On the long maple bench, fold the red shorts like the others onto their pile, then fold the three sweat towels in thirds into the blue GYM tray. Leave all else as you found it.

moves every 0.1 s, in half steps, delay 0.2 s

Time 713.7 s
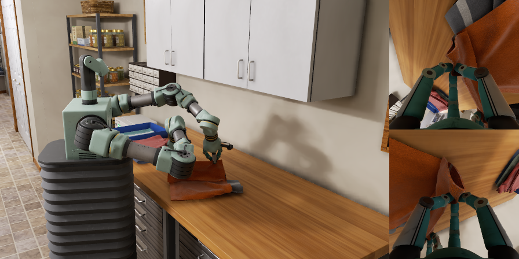C516 R475658665501588547498453588006t500491646i508508647m489508646e483624571 L520657668512589544509543410005t500509646i508494648m489491645e468581692

hold
R498498497 L497494495500500497500
R499496488503500500500 L494490485
R498496477506498501500 L492486474502500496500
R500496468506498501500 L492486467505500497500
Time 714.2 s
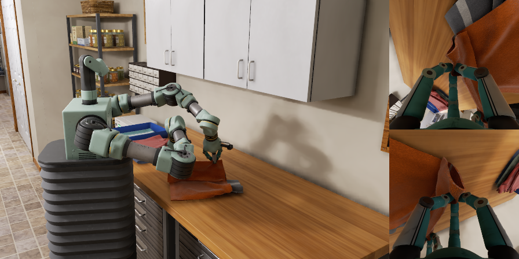C516 R475658665501588547498453588006t500491646i508508647m489508646e483623571 L520657667513589544509543410005t500509646i508494648m489491645e468580692

R498500462506500501500m524485482 L494492463504500495500
R498504462506500501500 L495502462
R497510461504500499500 L495510465502500496500
R498514462504500499500 L496514466502500496500
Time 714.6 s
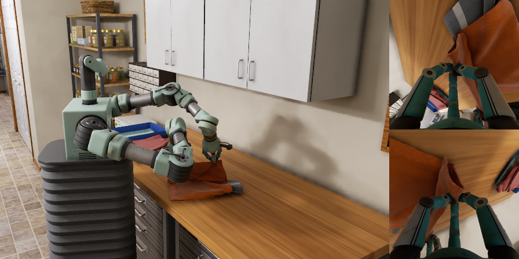C516 R476657661500587549497451587006t500491646i508508647m489508646e481625564 L519655663515588545510544411005t500509646i508494648m489491645e468579686

R495518465 L495516469502500496500
R496520466503500500500 L495518469502500496500
R495520469 L495522469502500496500
R497520471503500500500 L497524471502500496500
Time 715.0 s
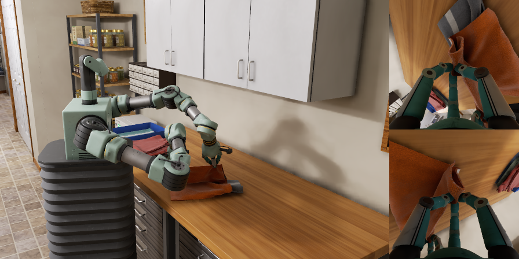C516 R476660653500585552497448585006t500491646i508508647m489508646e477629554 L519657655517587546511545411005t500509646i508494648m489491645e468582680

R497522471 L497526471
R498524472502500499500 L495526472500500497500
R496526473 L496526473500500497500
R496528476 L496528476
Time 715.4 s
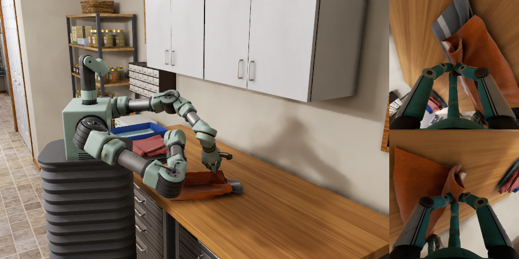C516 R476665646500584554498446584006t500491646i508508647m489508646e473632547 L519662648518586548512546412005t500509646i508494648m489491645e467587673

R496530476 L497530478e498548472
R497530478500500500500 L495530479e499552474
R496526483 L496526483e498548480
R498520490 L498520490
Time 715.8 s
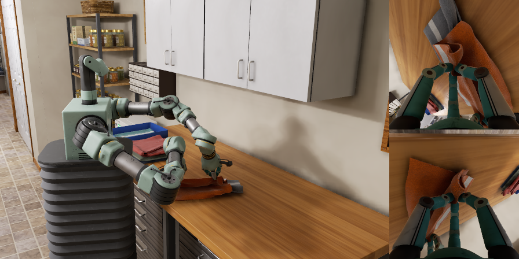C516 R476670642500584554497446584006t500491646i508508647m489508646e469635541 L519667644519585548512547412005t500509646i508494648m489491645e467593667

R497512495 L497510495
hold
hold
hold
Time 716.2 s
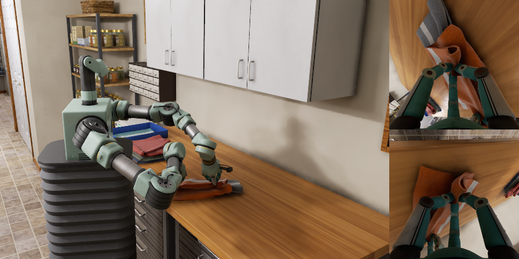C516 R476675638500584554497446584006t500491646i508508647m489508646e466637538 L519673640519585548512547412005t500509646i508494648m489491645e467599665

hold
hold
R496496505 L497498507
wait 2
L495496503
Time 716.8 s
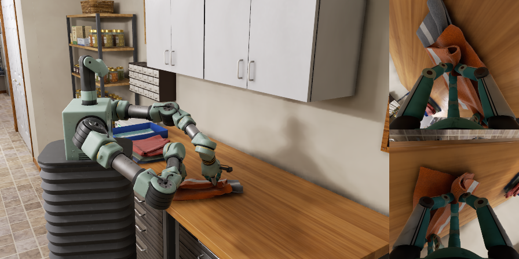C516 R476675638500584554497446584006t500491646i508508647m489508646e466637538 L519673640519586548512547412005t500509646i508494648m489491645e467599665

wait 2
R497500500 L497498500
R498502494
R498504490 L498500497497500500500
R497504485 L497502495
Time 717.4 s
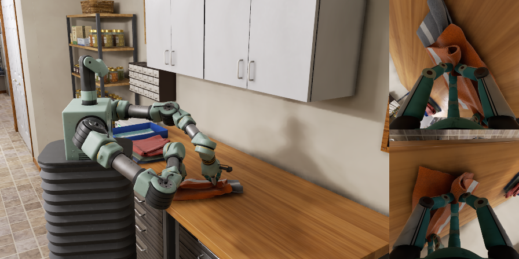C516 R475675639500584554497446584006t500491646i508508647m489508646e466637539 L519673641519586548512547412005t500509646i508494648m489491645e467598666

R496504483 L497502492496500501500
R496504483 L497502492496500501500
R496504483502500499500 L498502494496500501500
R497506482 L498502494
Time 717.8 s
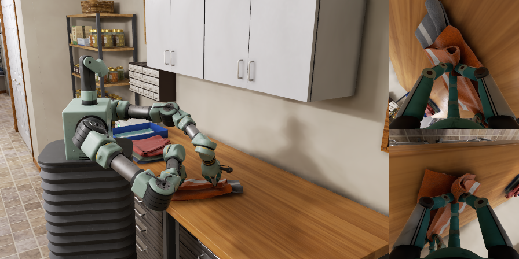C516 R476676636500584554497446584006t500491646i508508647m489508646e465638536 L519673639519586547512545412005t500509646i508494648m489491645e467599665

R497504485 L497500495497500500500
R496504491 L497498495
L497498500497500500500
hold
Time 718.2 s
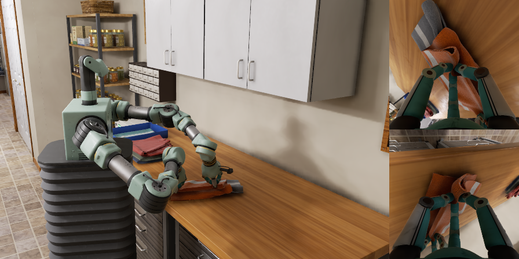C516 R476678632500584555497445584006t500491646i508508647m489508646e462638532 L519674637519587545512543411005t500509646i508494648m489491645e466600664

hold
hold
Rt500520488i476483480 Lt500479487i473517477m522516484
Rt500510493i485488487m515490489 Lt500488492i482511485m514511490
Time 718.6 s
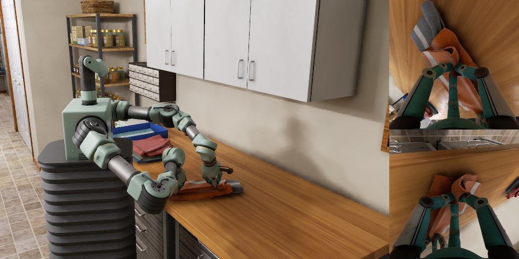C516 R476678632500584555497445584006t500491646i508508647m489508646e461638532 L520674637519588544512542410005t500509646i508494648m489491645e466600664

Rt500491499i505499497m497500498 Lt500507498i502500495m498502498
Rt500477501i519508500m484508501 Lt500520500i517492498m486495501
Rt500476501i521510500m482510501 Lt500521501i519490500m484493502
Rt500481501i520511501m483510501 Lt500517501i519489502m485492502
R498496501t500493500i509505500m492504500 Lt500506500i509495501m493496501
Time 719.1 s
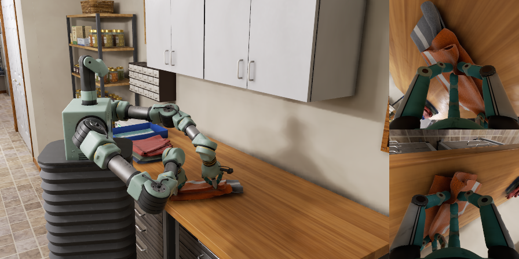C516 R475678632500584555497445584016t500483645i512508645m485508645e461638532 L520674637519588544512542410012t500516645i510494644m487492644e466600664

Rt500499500i502501500m498501500 Lt500501500i503499500
hold
Li499500500m501500500
Rt500501500
hold
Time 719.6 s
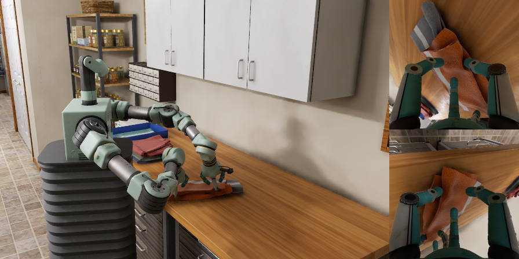C516 R475678632500584555497445584051t500466646i529517646m471517646e461638532 L520674637519588544512542410045t500531646i527485646m473484646e466600664

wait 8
R497494495 L497492500
R498490490 L497488495
R498482487 L497482492
R496476488 L495476493
R497472492 L496472498
